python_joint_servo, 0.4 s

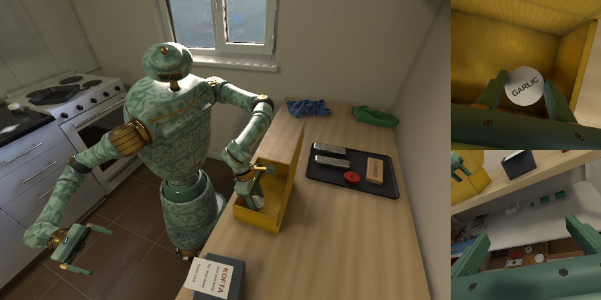R joints -47 19 65 104 -65 86 -107, 219 -516 17, 89 40 -22, 37 -91 -19, 110. L joints 107 -6 -93 76 -142 108 60, 557 -89 62, 34 7 -94, 20 -98 0, 53. Torso joints 200. Base. Camera 770 -485 670, -50 59 -63, 80 60 -7
right.servo_j([-0.824, 0.337, 1.132, 1.821, -1.143, 1.493, -1.860])
right.gripper.move(0.110)
left.servo_j([1.873, -0.110, -1.621, 1.327, -2.471, 1.885, 1.040])
left.gripper.move(0.053)
torso.move(0.200)
base.move(0.000, 0.000, 0.000)

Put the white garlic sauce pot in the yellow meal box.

left.servo_j([1.817, -0.111, -1.646, 1.323, -2.501, 1.841, 1.072])
left.gripper.move(0.050)
